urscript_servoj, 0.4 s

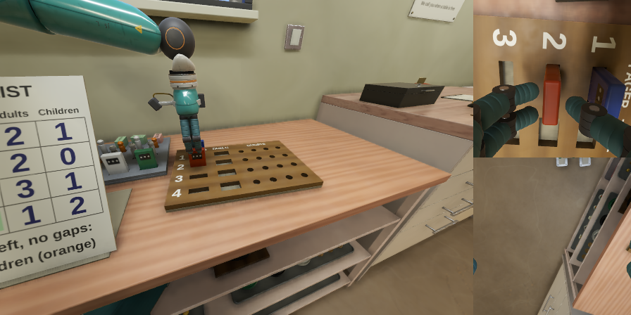R joints 127 72 -64 102 132 -116 -19, 319 -192 1294, 0 0 -100, 0 100 0, 126, tips 0 -75 146, 12 74 147, -12 74 147. L joints 28 88 -31 112 -95 77 90, 361 429 867, 1 -1 -100, 52 86 -1, 22, tips 0 20 145, 12 -19 146, -12 -19 146. Torso joints 481. Base. Head 46 30. Camera 171 65 1060, 60 62 -51, 72 -70 0
servoj([2.2197, 1.2587, -1.1205, 1.7814, 2.3009, -2.0184, -0.3266]) # right
rq_move(0) # right
set_thumb([0.000, -0.075, 0.146]) # right
set_index([0.012, 0.074, 0.147]) # right
set_middle([-0.012, 0.074, 0.147]) # right
servoj([0.4906, 1.5415, -0.5483, 1.9465, -1.6660, 1.3482, 1.5651]) # left
rq_move(210) # left
set_thumb([0.000, 0.020, 0.145]) # left
set_index([0.012, -0.019, 0.146]) # left
set_middle([-0.012, -0.019, 0.146]) # left
set_torso([0.481])
set_base([0.000, 0.000, 0.0000])
set_head([0.8004, 0.5323])

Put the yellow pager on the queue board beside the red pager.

servoj([2.2179, 1.2595, -1.1209, 1.7806, 2.2996, -2.0183, -0.3290]) # right
servoj([0.1552, 1.9469, -0.4999, 1.9780, -1.3764, 0.9696, 1.3484]) # left
set_base([0.000, 0.000, 0.0002])
